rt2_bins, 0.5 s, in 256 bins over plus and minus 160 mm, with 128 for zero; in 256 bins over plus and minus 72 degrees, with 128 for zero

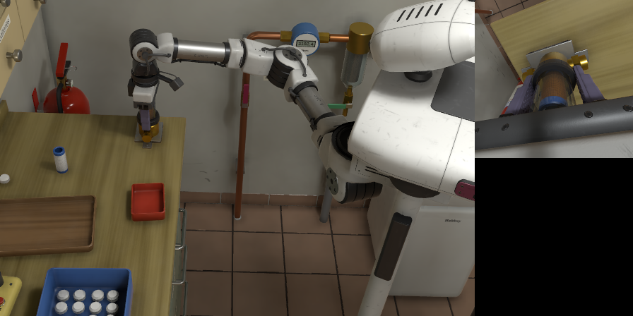R 810 -69 55, 0 -1 -100, -34 94 -1, 58. Base. Camera 95 1059 1142, 28 -68 -68, -91 -41 4

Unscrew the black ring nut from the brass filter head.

0 128 128 128 128 128 125 93 128 128 128
